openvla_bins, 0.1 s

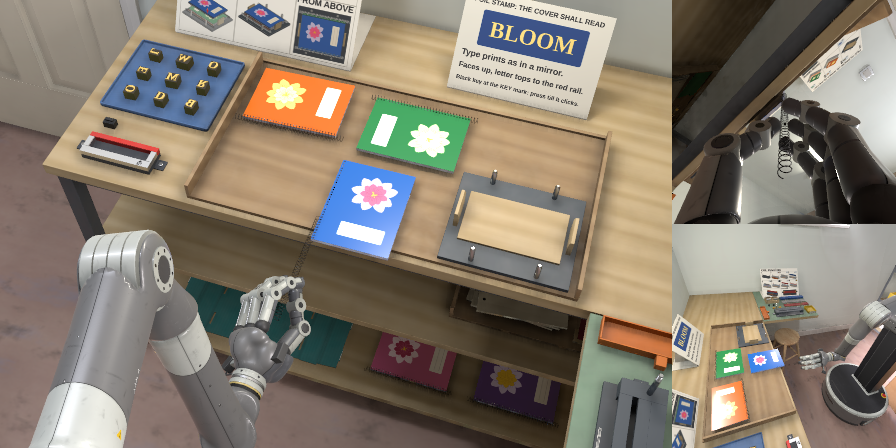R -86 120 1503, 32 -77 56, -67 -60 -44, 8, tips 0 -16 175, 30 6 176, 0 15 178, -30 3 176. Base. Camera 1303, -1 -59 -81

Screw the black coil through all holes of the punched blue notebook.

128 128 128 141 96 151 0 128 128 128 128 128 128 128 128 128 128 128 128 128 128 128
